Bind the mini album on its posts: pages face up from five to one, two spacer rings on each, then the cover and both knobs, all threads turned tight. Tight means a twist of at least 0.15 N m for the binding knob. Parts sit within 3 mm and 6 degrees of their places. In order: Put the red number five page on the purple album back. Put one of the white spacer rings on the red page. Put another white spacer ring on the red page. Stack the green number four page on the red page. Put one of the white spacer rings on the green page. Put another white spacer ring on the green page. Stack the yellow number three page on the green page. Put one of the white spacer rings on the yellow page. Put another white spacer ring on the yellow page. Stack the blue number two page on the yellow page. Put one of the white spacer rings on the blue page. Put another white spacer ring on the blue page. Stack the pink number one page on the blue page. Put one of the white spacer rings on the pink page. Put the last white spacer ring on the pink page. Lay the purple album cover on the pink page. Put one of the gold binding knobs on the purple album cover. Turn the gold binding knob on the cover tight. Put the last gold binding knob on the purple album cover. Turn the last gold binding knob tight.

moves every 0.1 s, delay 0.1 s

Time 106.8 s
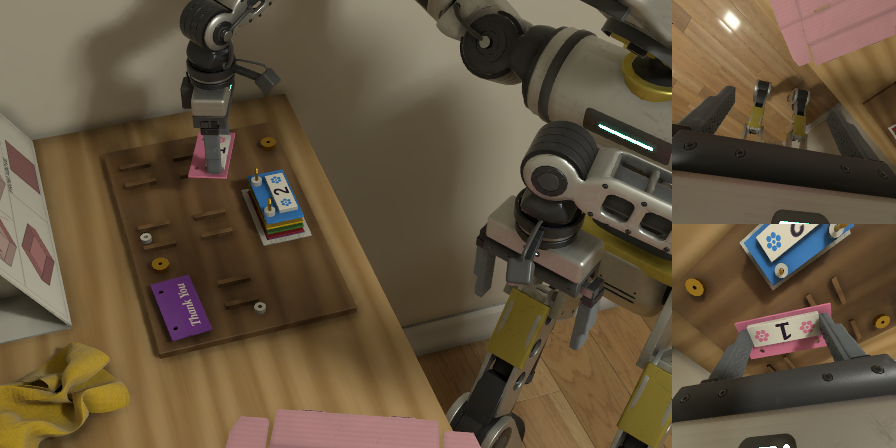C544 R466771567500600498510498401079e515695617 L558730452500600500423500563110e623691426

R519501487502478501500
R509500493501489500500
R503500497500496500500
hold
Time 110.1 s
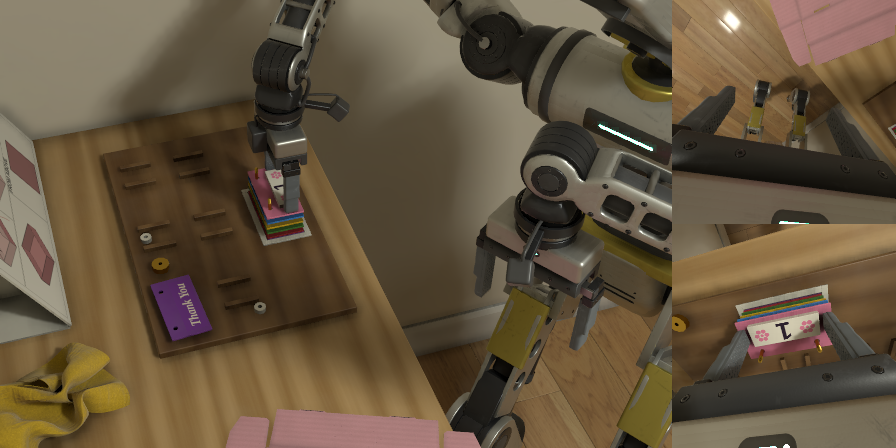C544 R486779560500600500532500405089e517693617 L558730452500600500423500564110e623691426

R499483489500509500500
R498481479500518500460
R496488465500531500460
R495496454500541500460
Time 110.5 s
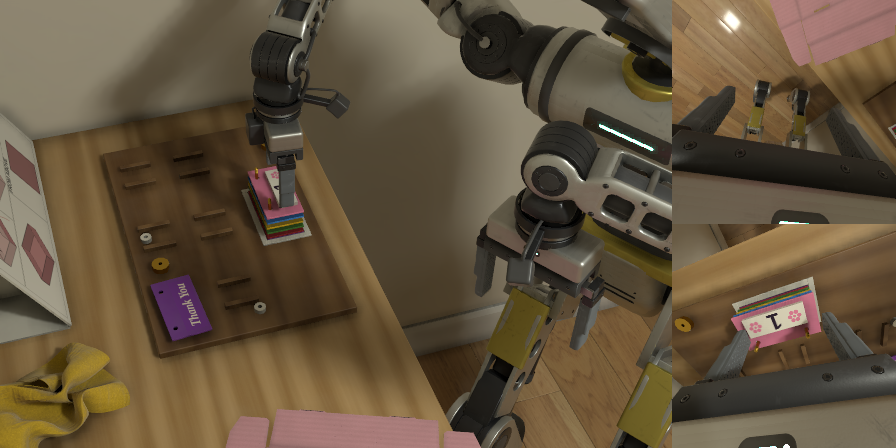C544 R485773551499600500506500400049e512697615 L558730452500600500423500563110e623691426

R495501450499545499477
R495503451499546500500
R495510450500547500500e472579456
R495520446500548500500
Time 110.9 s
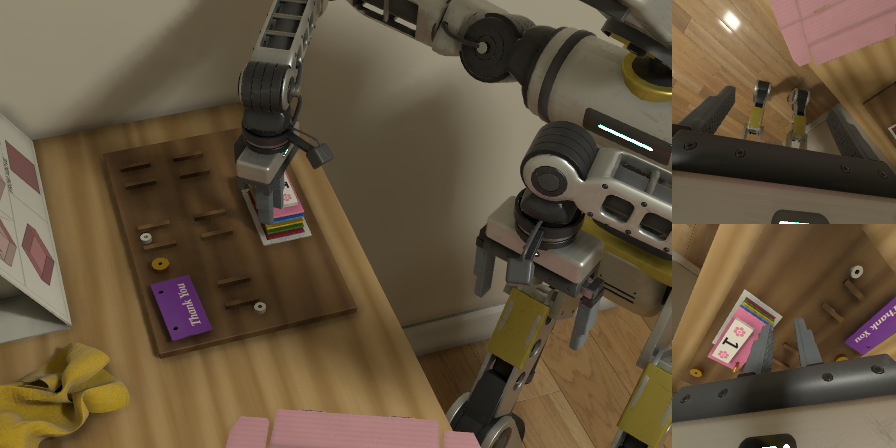C544 R482773533500600500450500413026e497727601 L558730452500600500423500564110e623691426

R496525447500545500500
R497526454500541500500
R498518468500529501500
R499509482500516501500
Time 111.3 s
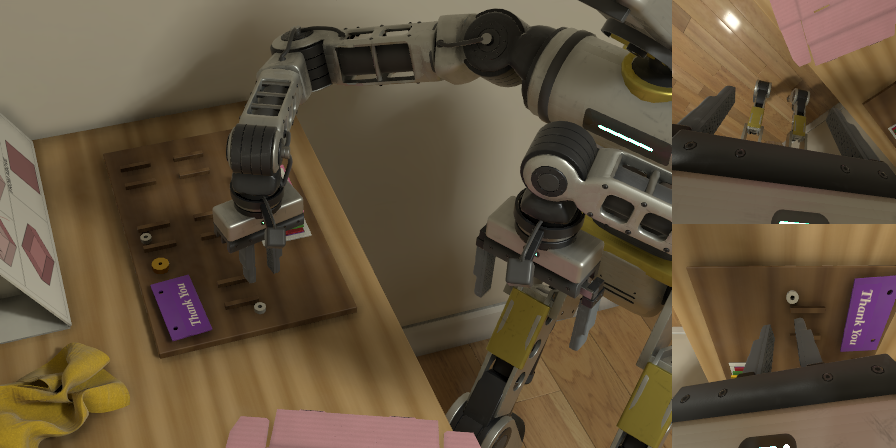C544 R480783512501600500409501459026e493744580 L558730452500600500423500563110e623691426

R499502493500507500500
hold
hold
R501501500
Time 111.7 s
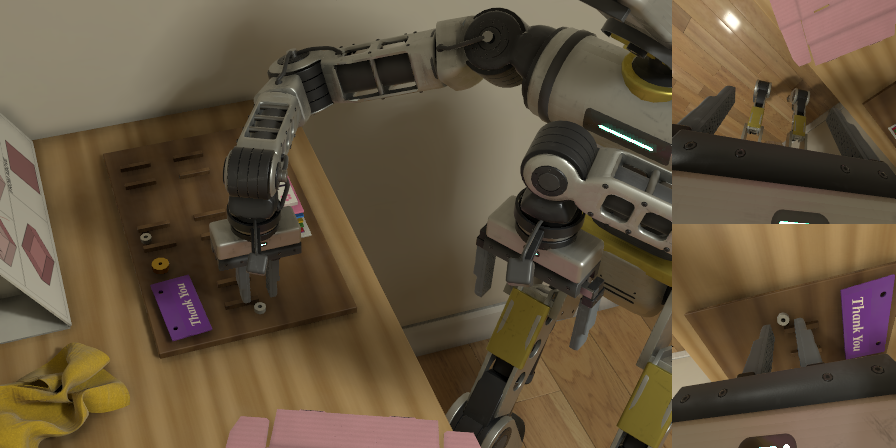C544 R480784509500600501405500468026e493745578 L558730452500600500423500564110e623691426

hold
hold
R500501501
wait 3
R501500500
R501501500
